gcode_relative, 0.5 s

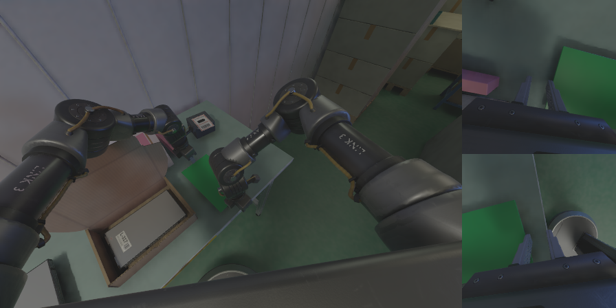R 401 -77 31, 11 -14 -98, -79 -61 0, 30. L 649 117 32, 11 -14 -98, -78 -62 0, 30. Camera 125 -10 694, 62 -8 -78, -13 -99 0

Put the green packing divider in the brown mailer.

T1 G91 G1 X-4.1 Y-2.6 Z20.9 A0.2 B-0.1 C0.0 S31.6
T2 G91 G1 X-5.3 Y-3.9 Z20.4 A-0.1 B0.2 C-0.2 S31.6
